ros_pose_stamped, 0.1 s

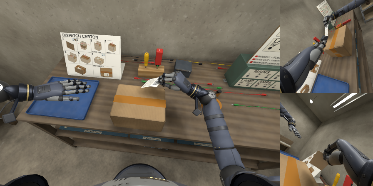R 514 -99 255, 38 83 -41, 19 37 91, 0, tips 15 44 123, 22 54 124, 6 52 124, -10 43 56, -22 42 51. L 417 305 236, 17 -22 -96, -42 87 -27, 29, tips 56 -104 74, 27 -143 97, 5 -153 103, -18 -144 97, -40 -123 85. Base. Head 0 54. Camera 123 0 703, 59 0 -81, 0 -100 0
right_pose: {position: {x: 0.5135, y: -0.0986, z: 0.2545}, orientation: {x: 0.185, y: 0.819, z: 0.531, w: 0.111}}
right_gripper: {position: 0.0000}
right_thumb: {thumb_x: 0.0151, thumb_y: 0.0441, thumb_z: 0.1233}
right_index: {index_x: 0.0219, index_y: 0.0540, index_z: 0.1243}
right_middle: {middle_x: 0.0058, middle_y: 0.0523, middle_z: 0.1238}
right_ring: {ring_x: -0.0103, ring_y: 0.0427, ring_z: 0.0560}
right_little: {little_x: -0.0216, little_y: 0.0417, little_z: 0.0509}
left_pose: {position: {x: 0.4170, y: 0.3054, z: 0.2358}, orientation: {x: -0.225, y: 0.965, z: -0.125, w: 0.057}}
left_gripper: {position: 0.0294}
left_thumb: {thumb_x: 0.0557, thumb_y: -0.1039, thumb_z: 0.0744}
left_index: {index_x: 0.0267, index_y: -0.1434, index_z: 0.0970}
left_middle: {middle_x: 0.0047, middle_y: -0.1532, middle_z: 0.1025}
left_ring: {ring_x: -0.0179, ring_y: -0.1445, ring_z: 0.0974}
left_little: {little_x: -0.0399, little_y: -0.1232, little_z: 0.0850}
base: {forward: 0.0000, left: 0.0000, turn_left: 0.000}
head: {pan: -0.005, tilt: 0.940}

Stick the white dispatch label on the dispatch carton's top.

right_pose: {position: {x: 0.4797, y: -0.0639, z: 0.2570}, orientation: {x: 0.092, y: 0.823, z: 0.556, w: 0.073}}
right_thumb: {thumb_x: 0.0195, thumb_y: 0.0783, thumb_z: 0.1033}
right_index: {index_x: 0.0194, index_y: 0.0348, index_z: 0.1142}
right_middle: {middle_x: 0.0045, middle_y: 0.0343, middle_z: 0.1119}
right_ring: {ring_x: -0.0105, ring_y: 0.0430, ring_z: 0.0562}
right_little: {little_x: -0.0215, little_y: 0.0418, little_z: 0.0512}
left_pose: {position: {x: 0.4111, y: 0.2658, z: 0.2068}, orientation: {x: -0.131, y: 0.985, z: -0.112, w: 0.027}}
left_gripper: {position: 0.0290}
left_thumb: {thumb_x: 0.0564, thumb_y: -0.1036, thumb_z: 0.0741}
left_index: {index_x: 0.0267, index_y: -0.1427, index_z: 0.0969}
left_middle: {middle_x: 0.0047, middle_y: -0.1533, middle_z: 0.1024}
left_ring: {ring_x: -0.0179, ring_y: -0.1439, ring_z: 0.0978}
left_little: {little_x: -0.0399, little_y: -0.1224, little_z: 0.0849}
head: {pan: -0.006, tilt: 0.940}
